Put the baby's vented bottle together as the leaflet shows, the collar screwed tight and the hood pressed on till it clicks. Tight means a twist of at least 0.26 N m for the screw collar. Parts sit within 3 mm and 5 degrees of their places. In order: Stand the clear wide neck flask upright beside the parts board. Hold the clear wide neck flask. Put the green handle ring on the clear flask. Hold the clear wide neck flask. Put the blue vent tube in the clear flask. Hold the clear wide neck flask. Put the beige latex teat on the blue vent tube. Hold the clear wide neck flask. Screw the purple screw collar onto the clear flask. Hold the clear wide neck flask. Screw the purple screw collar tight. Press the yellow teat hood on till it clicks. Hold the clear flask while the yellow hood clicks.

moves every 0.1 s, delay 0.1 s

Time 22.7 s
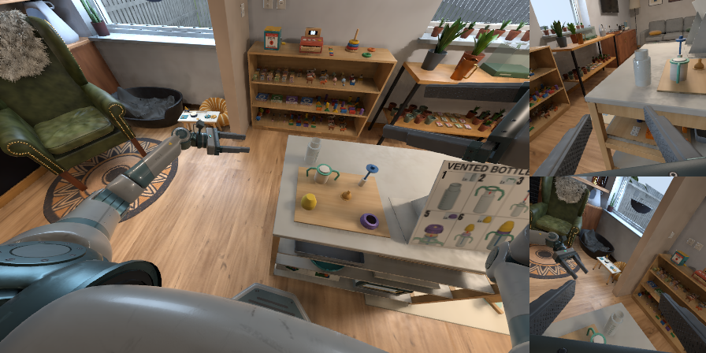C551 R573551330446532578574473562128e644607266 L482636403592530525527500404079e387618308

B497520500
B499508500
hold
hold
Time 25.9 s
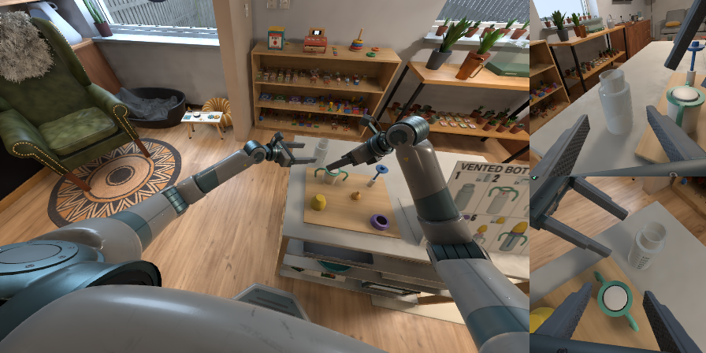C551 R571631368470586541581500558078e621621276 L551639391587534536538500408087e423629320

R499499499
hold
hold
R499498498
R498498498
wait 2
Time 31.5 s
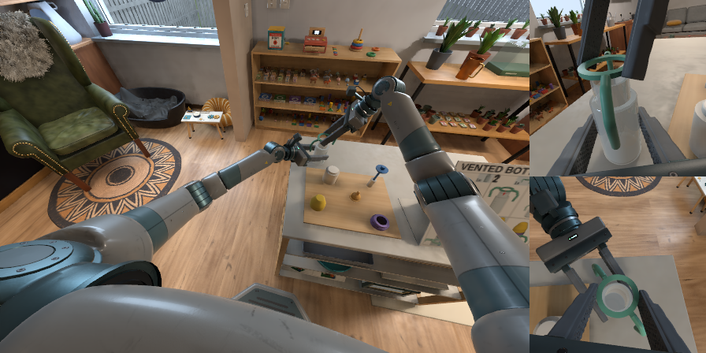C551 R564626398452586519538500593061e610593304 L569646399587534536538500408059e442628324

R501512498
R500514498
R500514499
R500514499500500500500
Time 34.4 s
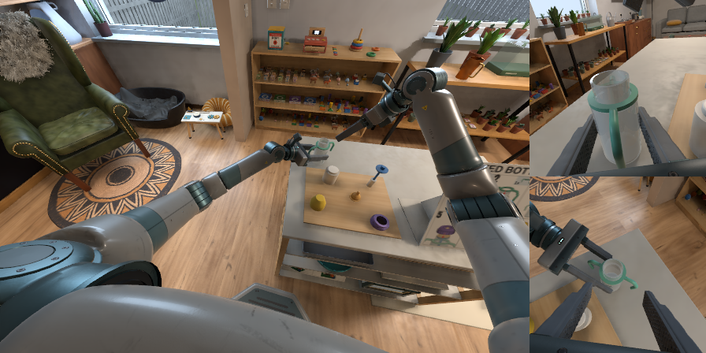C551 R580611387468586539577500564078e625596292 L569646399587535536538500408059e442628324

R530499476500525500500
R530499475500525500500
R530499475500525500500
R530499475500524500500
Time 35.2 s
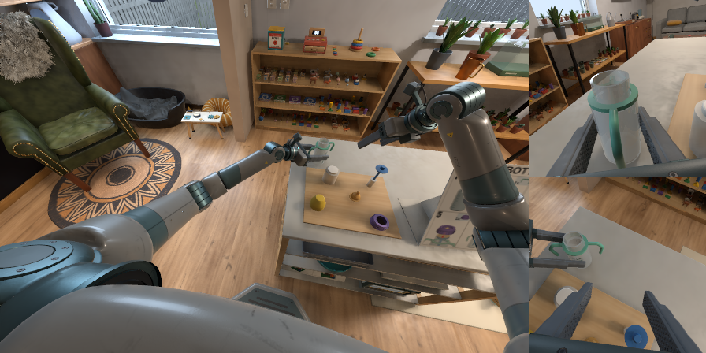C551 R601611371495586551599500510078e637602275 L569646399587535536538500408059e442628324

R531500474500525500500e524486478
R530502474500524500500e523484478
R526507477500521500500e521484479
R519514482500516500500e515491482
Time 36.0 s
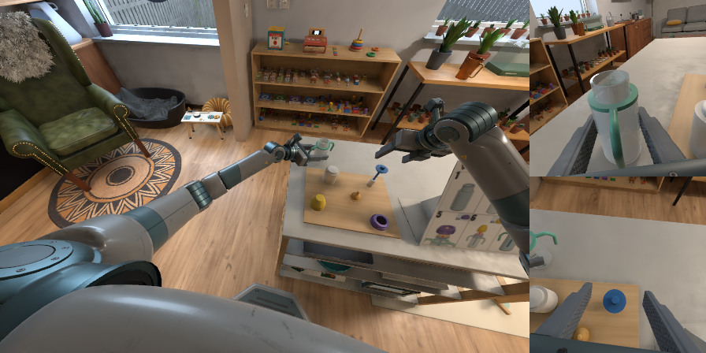C551 R614616361513586549597500475078e647597264 L569646399587535536538500408059e442628325

hold
hold
R498506500500499500460
R497514500500499500460
R497523500500499500471
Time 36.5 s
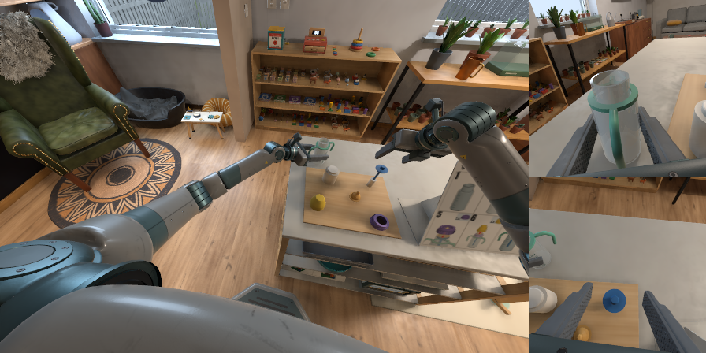C551 R614617361513586549597500475064e647597264 L569646399587535536538500408059e442628325

R498527500
R499525500
R499519499
R499512499
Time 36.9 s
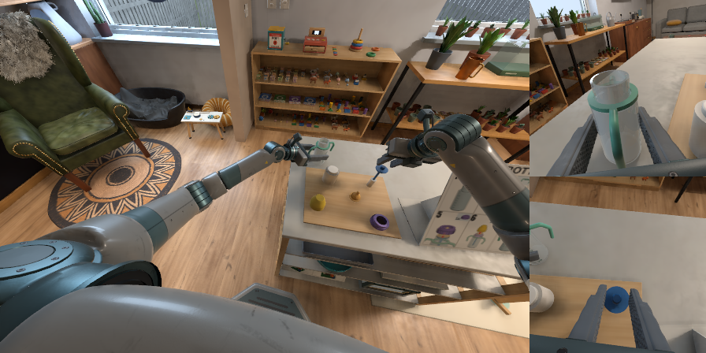C551 R613625361512586549597500475035e647600262 L569646399587535536538500408059e442628325

hold
hold
hold
hold
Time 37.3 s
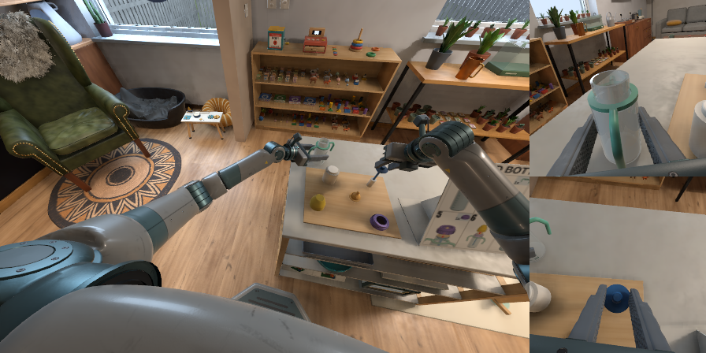C551 R613628361512586549597500476035e647602261 L569646399587535536538500408059e442628325

R498499499501500499465
hold
R498499499500500500500
hold
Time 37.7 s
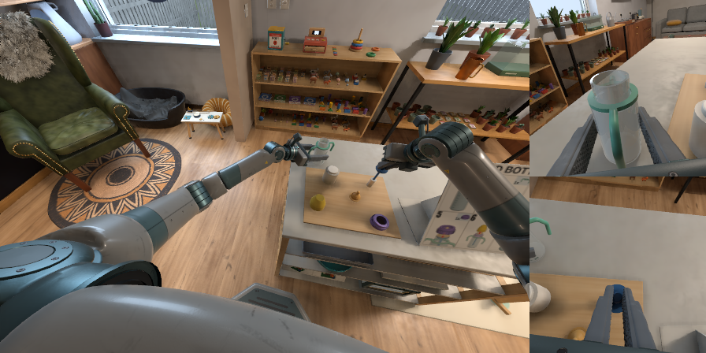C551 R613628361513586550597500476014e647602261 L569646399587535536538500408059e442628325

R499498500
R499490500
R499478500
R499465499
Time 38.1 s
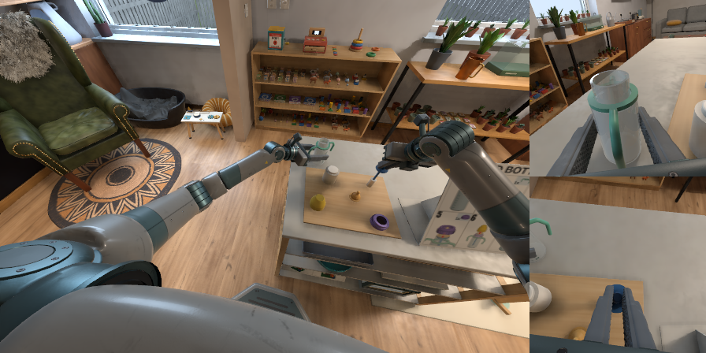C551 R613627361512586549597500476014e646601261 L569646399587535536538500408059e442628325

R499456499
R497451500
R494448503500499500500e502469521
R488446508500497500500e502460525
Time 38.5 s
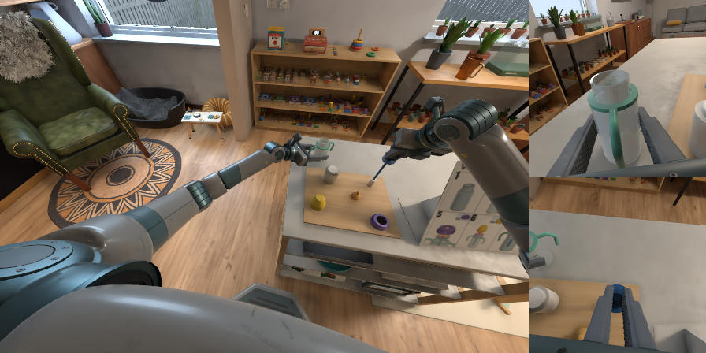C551 R613611361512586550597500476014e647594267 L569646399587535536538500408059e442628325

R482445513500495500500e502452527
R471449521500493500500e493456535
R462455529500491500500
R453467536500489500500
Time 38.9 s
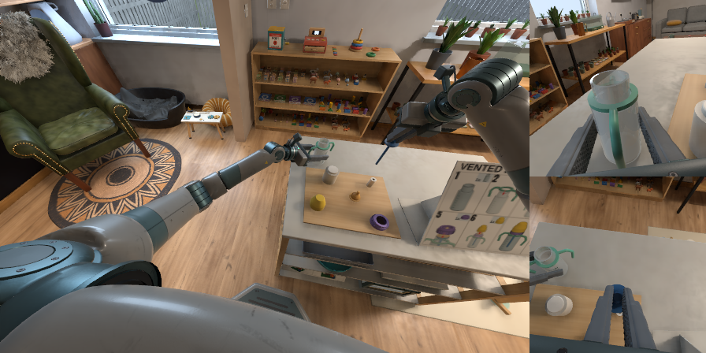C551 R605595367509586550598500482014e646580277 L569647399587535536538500408059e442628325

R447477541500489500500
R444487543501489500500
R442492544501489500500
R442496544501489500500
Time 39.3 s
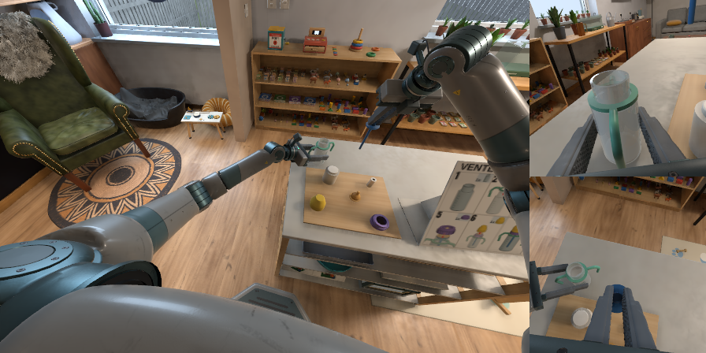C551 R591590379503587550600500493014e638576289 L569647399587535536538500408059e442628324

R442498544501489500500
R445502543501490500500
R449507539501491500500
R463514528501494500500
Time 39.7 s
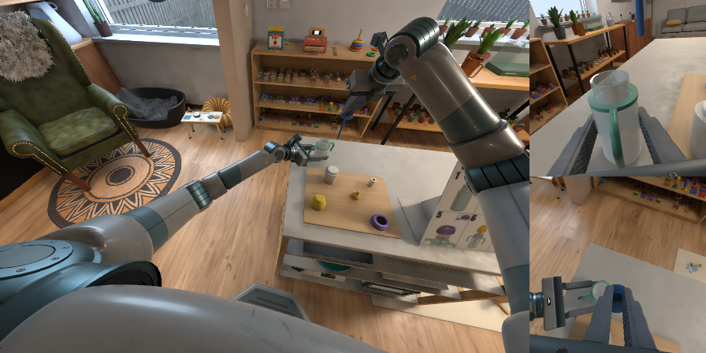C551 R573590393497587550600500505014e624573301 L569647399587534536538500408059e442628324

R478519516501496500500
R491516506
R497510501
hold
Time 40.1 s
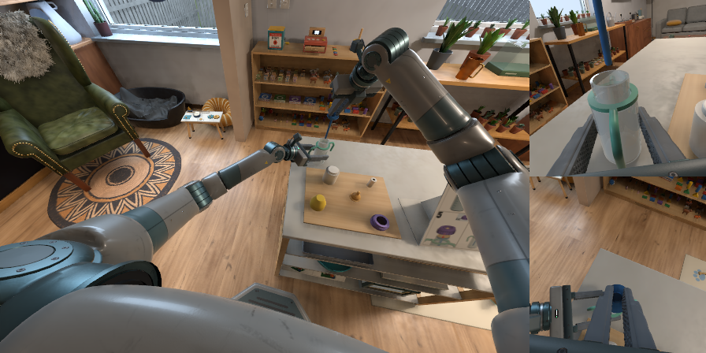C551 R565596399495586550600500509014e617575306 L569647399587535536538500408059e442628324

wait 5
R500499499
hold
hold
R500507499
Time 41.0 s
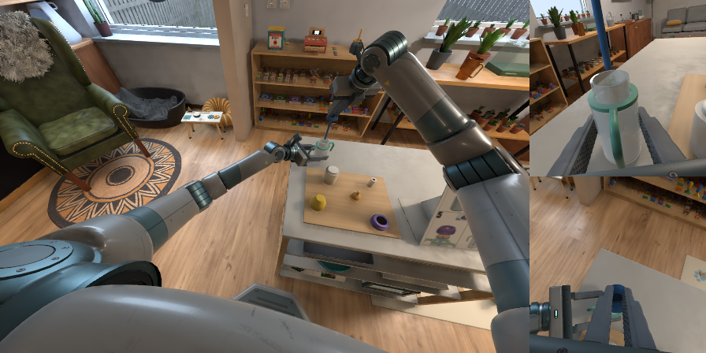C551 R565596399495586550600500509014e617575306 L569647399587535536538500408059e442628324

R500516499501500500500
R500530499
R500540499
R499547498
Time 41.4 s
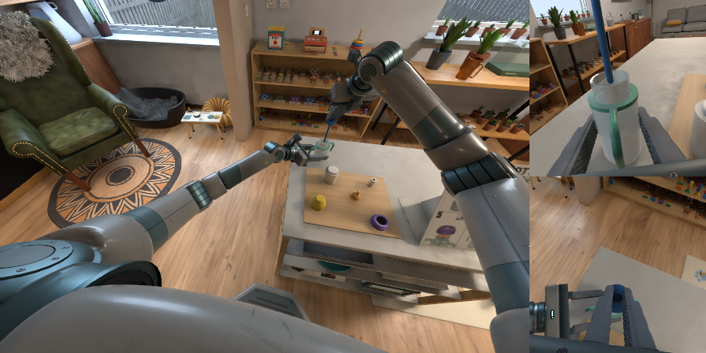C551 R566602399495586551600500509014e617578305 L569647399587535536538500408059e442628324

R499547498
R499541498
R500532499
R500524499
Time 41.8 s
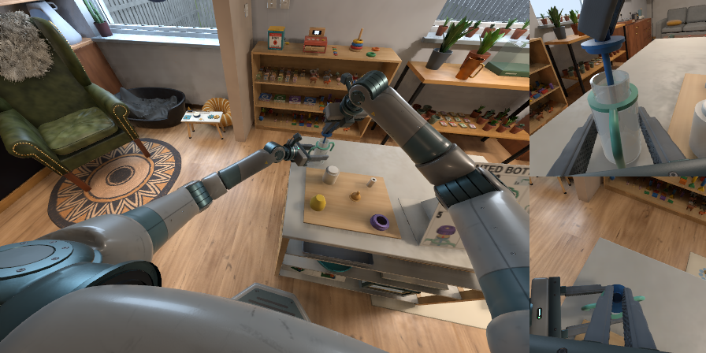C551 R565618399495586551600500509014e618588301 L569647399587535536538500408059e442628324

R500518499
R500514499
R500512499
R499508499
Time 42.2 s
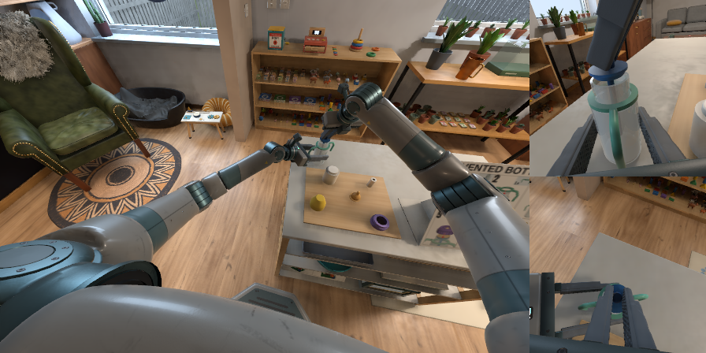C551 R565623399495586551600500509014e618590300 L569647399587535536538500408059e442628324

R499504499
hold
hold
hold
R500499499500500500536
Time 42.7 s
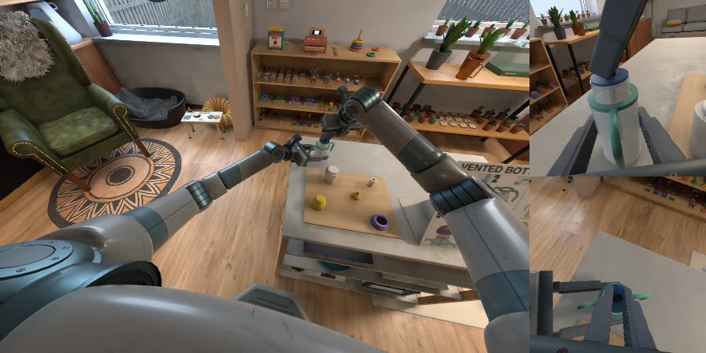C551 R565625399495586551600500509014e618592300 L569647399587534536538500408059e442628324

hold
hold
hold
R500494499
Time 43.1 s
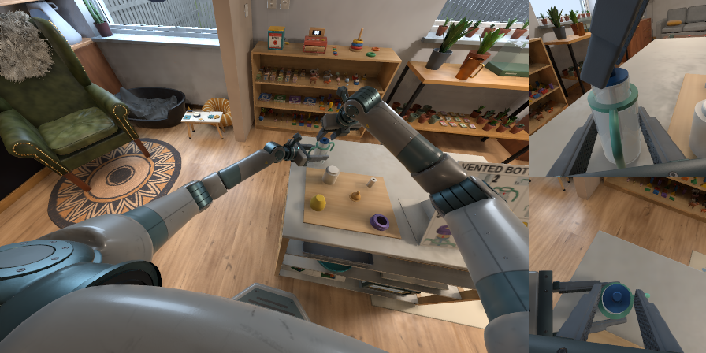C551 R565625399495586551600500509050e618592300 L569647399587534536538500408059e442628324

R499485499
R501471495
R504458488
R512457476
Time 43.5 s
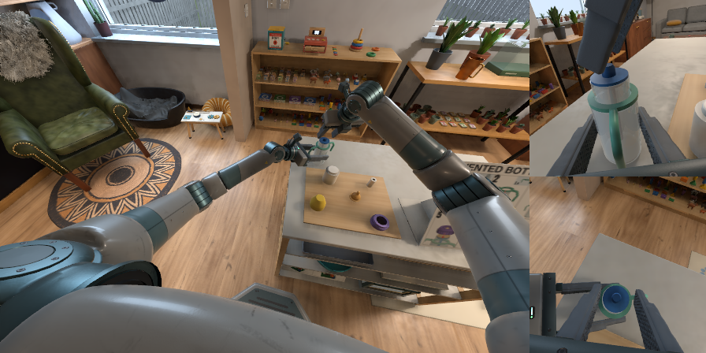C551 R566620398495586551600500510050e618590300 L569647399587534536538500408059e442628324

R520467462
R525482450e533501473
R529494443499500500500e537509464
R530504440
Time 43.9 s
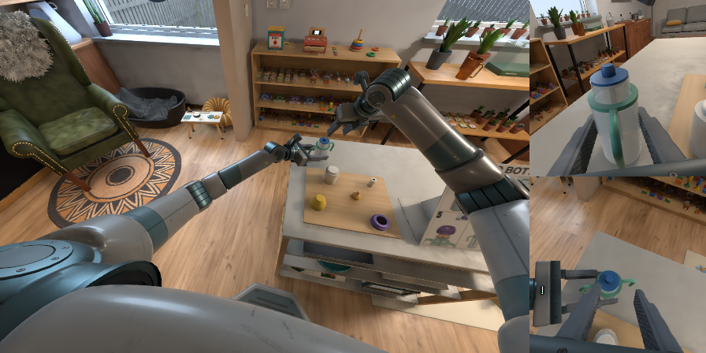C551 R572610387495586551600500509050e626586296 L569647399587535536538500408059e442628324

R530512440498500500500
R529521441
R527528444
R526535447
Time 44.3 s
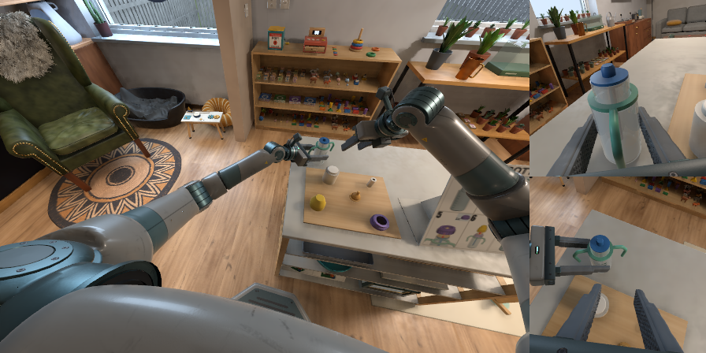C551 R583615366495586551600500509050e641591278 L569647399587535536538500408059e442628324

R524540450498500499500
R522543454
R520546457
R516543465
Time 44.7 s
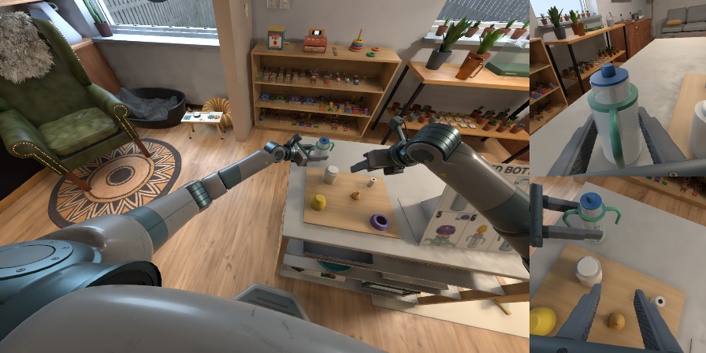C551 R590629352496587550600500509050e649597260 L569647399587535536538500408059e442628325

R511537476499500500500
R505526487
R501515495
R500507498
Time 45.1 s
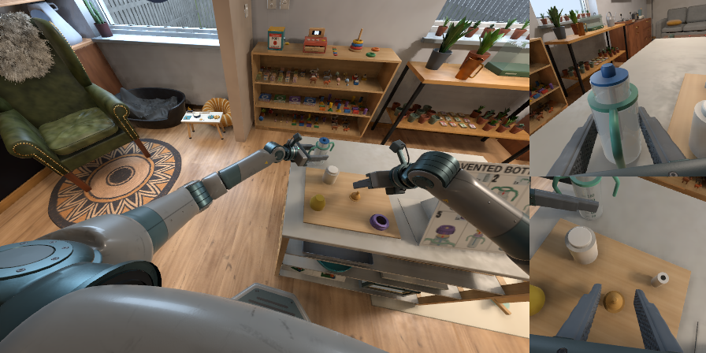C551 R593639346496587549600500509050e652599252 L569647399587535536538500408059e442628325

hold
hold
R499499499
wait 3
R498498500
hold
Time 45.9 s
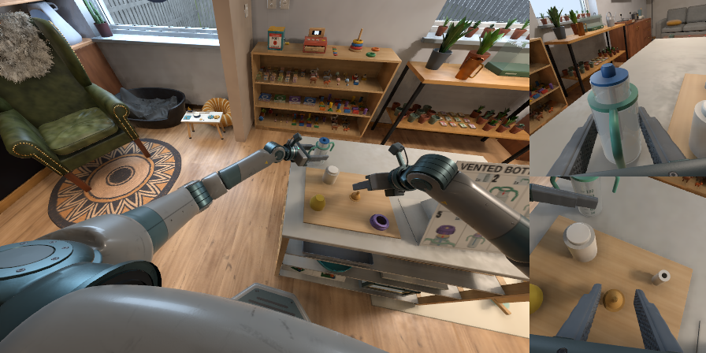C551 R594640346496587549600500509050e652600251 L569647399587535536538500408059e442628325

hold
hold
R498508500
R497518500500499500500
R497530500
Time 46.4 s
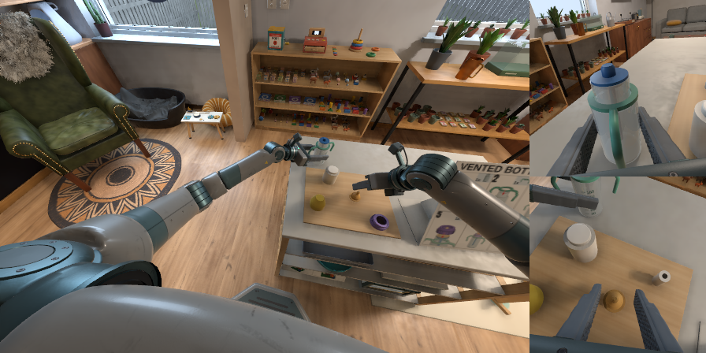C551 R593640346496587549600500509050e651600252 L569647399587535536538500408059e442628325

R498535500
R498532500
R499525499500500500500
R499515499
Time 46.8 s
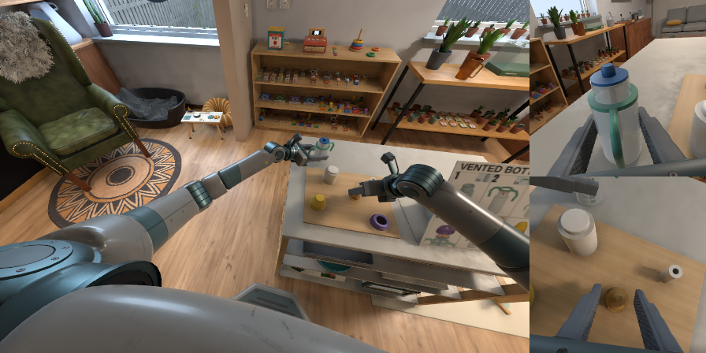C551 R593650346495587548600500510050e650605249 L569647399587535536538500408059e442628325

R499507499
hold
hold
hold
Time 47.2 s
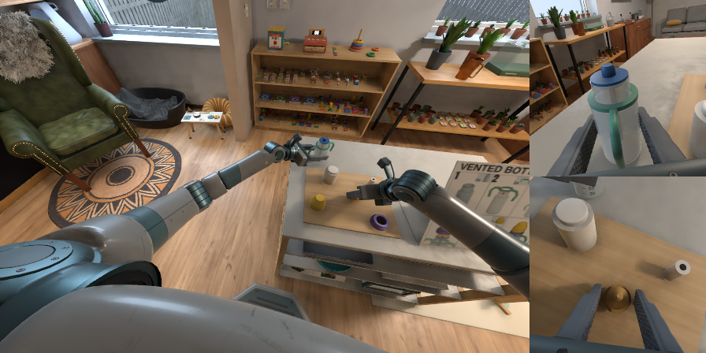C551 R593654346495587548600500510050e649606248 L569647399587535536538500408059e442628325

R499499499500500500460
R499499499500500500460
R499499499500500500461
hold
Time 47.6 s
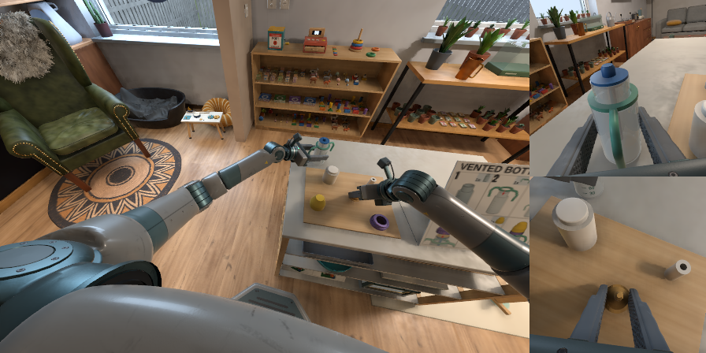C551 R593655346495587548600500510032e649606248 L569647399587535536538500408059e442628325

R499497500
R499489500
R499478501
R497462503e503484515
R495449508e502479524
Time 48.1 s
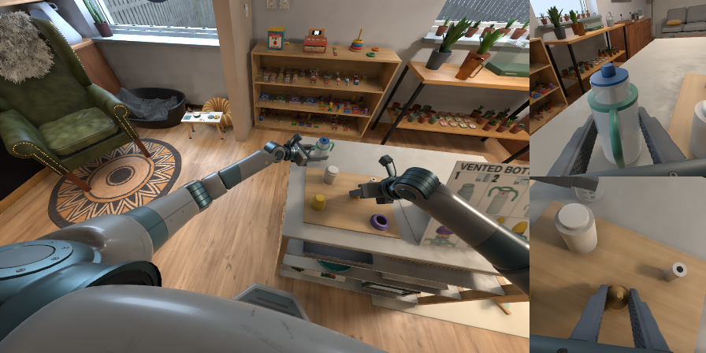C551 R593651346495587548600500510032e650605249 L569647399587535536538500408059e442628325

R490441516
R486440524
R483442531
R481444535
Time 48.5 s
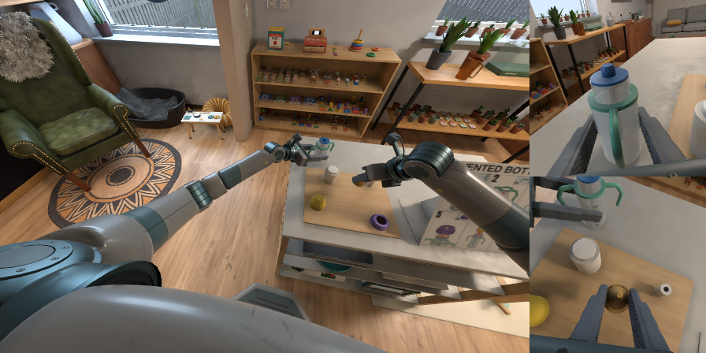C551 R590633352495587548600500510032e649599258 L569647399587535536538500408059e442628325

R478447539
R476451543
R474459548
R472467552
